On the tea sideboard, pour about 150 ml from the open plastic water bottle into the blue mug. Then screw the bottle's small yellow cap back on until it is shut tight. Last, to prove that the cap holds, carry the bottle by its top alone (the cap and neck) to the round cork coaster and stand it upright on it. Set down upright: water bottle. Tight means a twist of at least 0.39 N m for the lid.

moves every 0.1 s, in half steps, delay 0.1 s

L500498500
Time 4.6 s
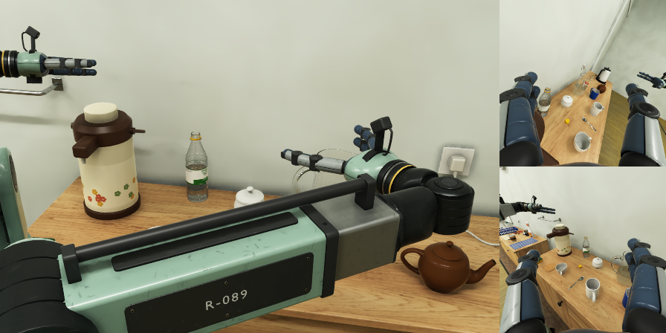C528 R533588437450507586586498550126t500425646i512574647m488574647e541584374 L407583528597507524525467409126t500575645i512426647m488426647e357580491

hold
R502498500 L502498500
R502498500
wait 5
Lt500499500i500501500m500501500
L506498502498496504500t500495500i500505500m500505500
L512498506494492508500i500505500m500505500
L524500512488484516500t500495500i500505500m500505500
L534500517484478524500t500496500i500504500m500504500
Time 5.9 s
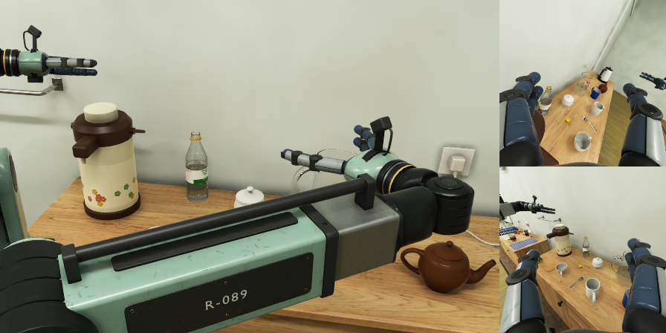C528 R533588437450507586586498550126t500425646i512574647m488574647e541584374 L408583529596510526528466410122t500570646i512431647m488431647e358579490

L548502525479470532500t500496500i500504500m500504500
L557506531477462540500i500503500m500503500
L569512537477456544500t500498501
L577518542477450548500t500487503i500510502m500510502
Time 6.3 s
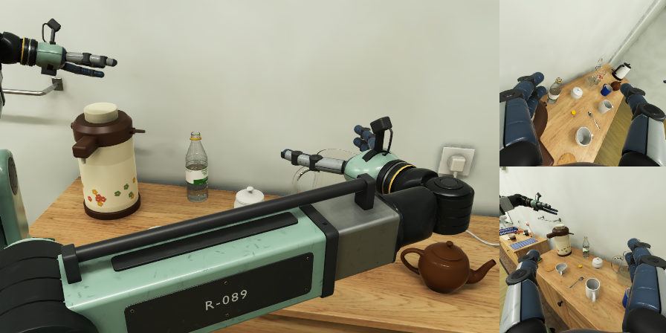C528 R533588437450507586586498550126t500425646i512574647m488574647e541584374 L416584534586532540550463422113t500566646i512436647m488436647e368571486

L585528542481448548500t500496501i500504501m500504501
L589538544487448546500t500487501i500511501m500511501
L593550542493450544500t500506498i500495499m500495499
L595562538497450540500t500507498
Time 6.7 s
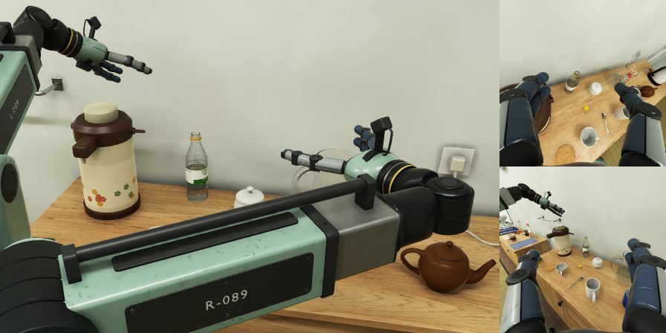C528 R533588437450507586586498550126t500425646i512574647m488574647e541584374 L429591542560557557579473444095t500556648i512444648m488444648e390563483

L595574532503452534500
L594582526509454528500i500497499m500497499
L590592518516456522500
L586598512518460516500
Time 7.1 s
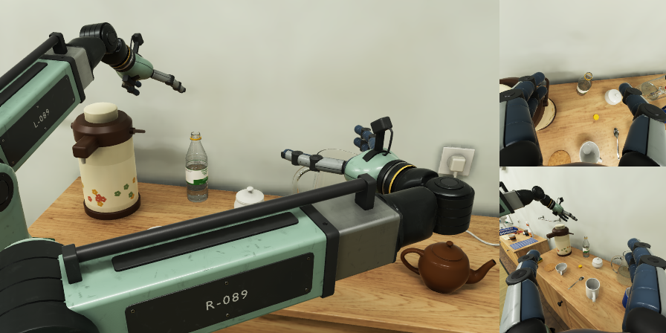C528 R533588437450507586586498550126t500425646i512574647m488574647e541584374 L444603548530565570594491469111t500565646i512436647m488436647e416567482

L580602504520464512500
L572602497522468506500
L560590493522472502500
L548576491518478500500
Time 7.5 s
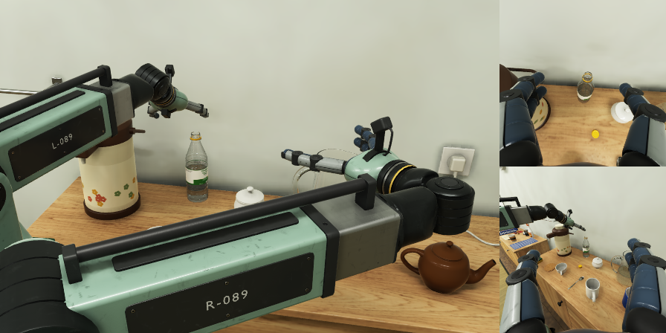C528 R534588437450507586586498550126t500425646i512574647m488574647e541584374 L458622549508556583600500491112t500565646i512436647m488436647e441588476

L534556493514484500500
L524540494510488500500
L512522496
L506510498
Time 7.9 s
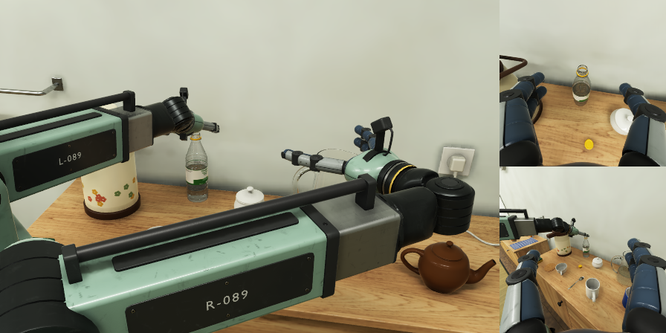C528 R534588437450507586586498550126t500425646i512574647m488574647e541584374 L462630548501550586600500498112t500565646i512436647m488436647e447596474

hold
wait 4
L498496500
hold
hold
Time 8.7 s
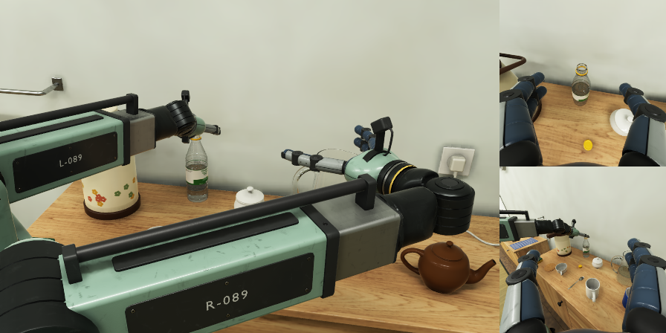C528 R534588437450507586586498550126t500425646i512574647m488574647e541584374 L463631548501550587600500499112t500565646i512436647m488436647e448597474

L500498500
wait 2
R500502500 L500502500
R500512500e500514500 L500512500e500514500
R500528500e500530500 L500528500e500530500
R500546500e500548500 L500546500e500548500
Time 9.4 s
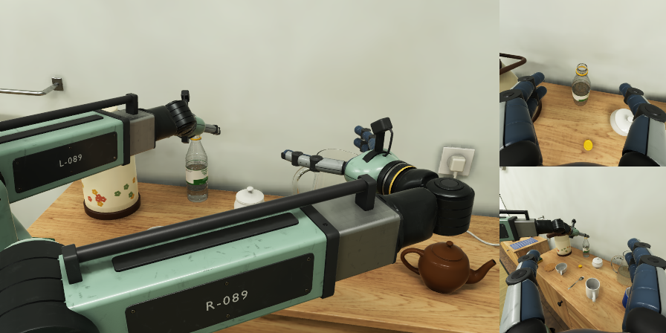C528 R534589437450507586586498550126t500425646i512574647m488574647e541585374 L463631548501550587600500499112t500565646i512436647m488436647e448598474

R500558500e500560500 L500558500e500560500
R500568498e500566500 L500568500e500566500
R500558498e500558500 L500558500e500558500
R500552500e500554500 L500554500e500554500
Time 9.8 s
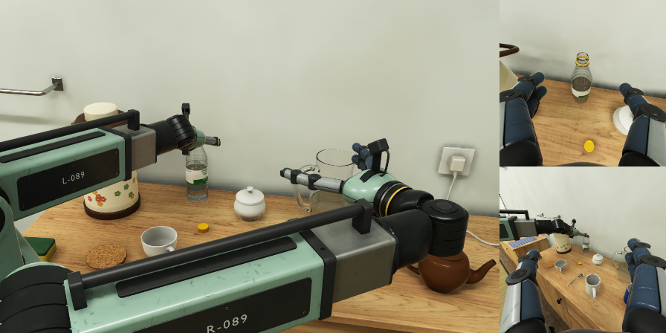C528 R534598437450507586586498550126t500425646i512574647m488574647e541594374 L463640548501550587600500499112t500565646i512436647m488436647e448607474

R500550500e500552500 L500552498e500554500
R500556500e500556500 L500556498e500558500
R500558500e500558500 L500556500e500558500
R500554500e500556500 L500554500e500554500
